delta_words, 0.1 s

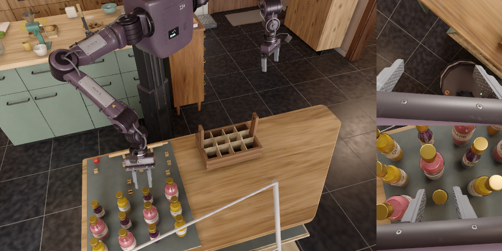R -218 909 579, 5 87 -50, -100 0 -9, 42. L 387 787 1202, 13 99 -11, -67 0 -75, 110. Base. Camera 1070, -3 71 70, 100 5 0

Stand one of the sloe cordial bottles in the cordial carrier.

R left 1 down 12 away 1 L right 0 B500500500
